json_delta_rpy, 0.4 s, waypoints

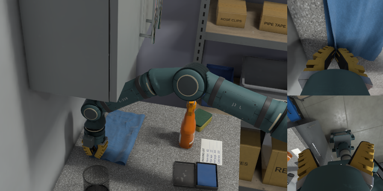R 459 75 248, 0 0 -100, 0 -100 0, 87. L 99 831 19, 0 0 -100, -4 -100 0, 1. Camera -905 384 1058, 78 22 -59, 31 -95 5

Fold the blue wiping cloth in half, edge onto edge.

{"right": {"position": {"x": 0.0, "y": -0.1, "z": 0.0}}, "left": {"position": {"x": -1.7, "y": -2.0, "z": -1.1}, "grip": 0.27}}
